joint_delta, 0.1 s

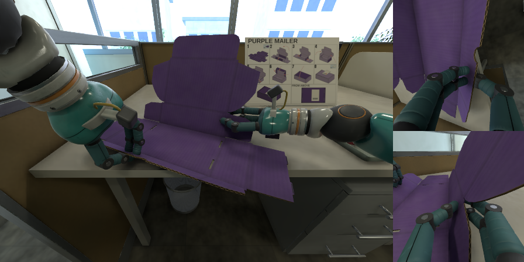R joints 32 42 -23 101 102 -30 23, 527 -85 52, 49 85 -21, 87 -49 4, 0, tips 0 -8 145, 12 13 147, -12 3 145. L joints 107 65 -110 139 35 -60 94, 413 130 48, 44 -18 -88, -81 35 -48, 0, tips 0 26 144, 12 12 139, -12 11 140. Torso joints 420. Base. Head 0 32. Camera 190 0 224, 85 0 -53, 0 -100 0

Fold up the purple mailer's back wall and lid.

R485492507515494497442500t500522487i500473485m500491495 L501498499499502498498500t500482494i500510493m500506496 B500500500
